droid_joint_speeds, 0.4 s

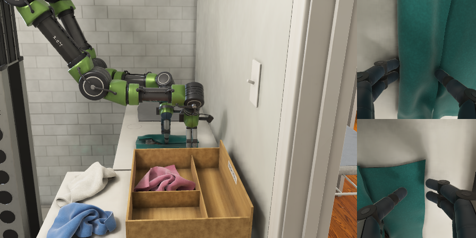R joints 1 29 61 40 -90 88, 637 -164 38, 0 1 -100, 0 -100 -1, 30, tips 0 -24 145, 12 23 147, -12 23 147. L joints -20 18 74 41 -78 106, 547 -30 21, 0 -6 -100, 0 -100 6, 58, tips 0 39 146, 12 -37 147, -12 -37 147. Torso joints 695. Base. Camera 494 -1484 602, 7 94 -32, 100 -7 1

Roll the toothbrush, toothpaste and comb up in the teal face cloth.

[0.00, 0.00, 0.00, 0.00, 0.00, 0.00, 0.76, 0.000, 0.000, 0.000, 0.000, 0.000, 0.000, 0.000, 0.000, 0.000, 0.02, -0.01, 0.02, 0.00, -0.01, 0.00, 0.72, 0.000, -0.020, -0.004, 0.000, 0.014, -0.002, 0.000, 0.014, -0.002, 0.000, 0.000, 0.000, 0.000]
